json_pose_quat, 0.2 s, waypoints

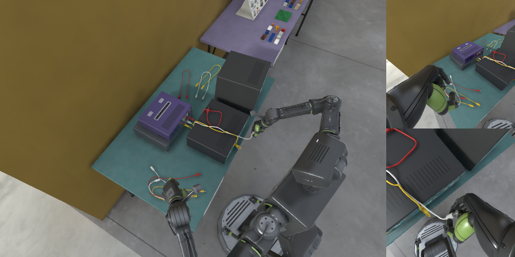R 375 -246 135, -15 56 -81, 53 -65 -55, 2, tips 17 34 107, 19 56 108, 6 46 62, -11 43 55, -22 42 50. L 379 335 419, 1 -42 -91, -100 0 -1, 11, tips 18 -28 106, 17 -66 108, 7 -43 74, -10 -40 66, -21 -40 59. Base. Camera 138 497 1391, 37 -36 -86, -70 -71 0
{"right": {"position": [0.375, -0.246, 0.135], "rotation": [0.306, -0.908, -0.286, -0.013], "gripper": 0.002, "thumb": [0.017, 0.034, 0.107], "index": [0.019, 0.056, 0.108], "middle": [0.006, 0.046, 0.062], "ring": [-0.011, 0.043, 0.055], "little": [-0.022, 0.042, 0.050]}, "left": {"position": [0.379, 0.335, 0.419], "rotation": [0.151, 0.689, -0.691, 0.156], "gripper": 0.011, "thumb": [0.018, -0.028, 0.106], "index": [0.017, -0.066, 0.108], "middle": [0.007, -0.043, 0.074], "ring": [-0.010, -0.040, 0.066], "little": [-0.021, -0.040, 0.059]}, "base": [0.000, 0.000, 0.000]}

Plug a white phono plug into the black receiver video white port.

{"right": {"position": [0.376, -0.244, 0.136], "rotation": [0.299, -0.884, -0.358, 0.007], "gripper": 0.000, "thumb": [0.018, 0.044, 0.102], "index": [0.021, 0.046, 0.102], "middle": [0.006, 0.045, 0.063], "ring": [-0.010, 0.043, 0.056], "little": [-0.022, 0.042, 0.051]}, "left": {"rotation": [0.149, 0.690, -0.690, 0.157], "index": [0.017, -0.066, 0.107], "little": [-0.022, -0.040, 0.059]}}
